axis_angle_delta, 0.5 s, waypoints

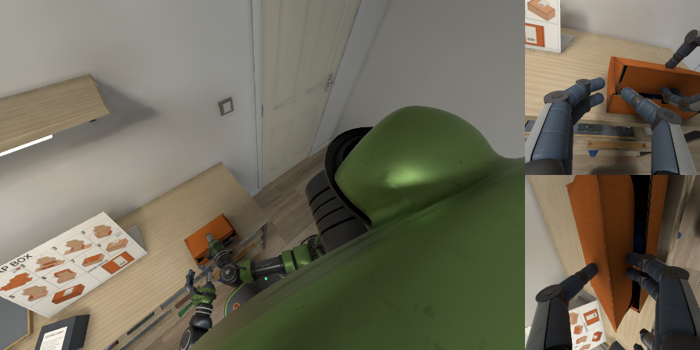R 395 -1 911, 60 0 -80, -80 0 -60, 36, tips 0 -28 145, 12 26 146, -12 25 146. L 337 119 912, 94 -8 -33, -5 -99 9, 21, tips 0 20 145, 12 -19 147, -12 -19 146. Base. Camera 85 -45 1778, 44 -36 -82, -64 -77 0

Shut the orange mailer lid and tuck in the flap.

right position: 0.0 0.1 -0.4; rotation: 0.01 -1.00 -0.03 2.0; gripper: 3.7; thumb: 0.0 0.0 0.0; index: 0.0 0.1 0.0; middle: 0.0 0.1 0.0
left gripper: 2.1; thumb: 0.0 0.0 0.0; index: 0.0 0.0 0.0; middle: 0.0 0.1 0.0
base: 0.0 0.0 0.0
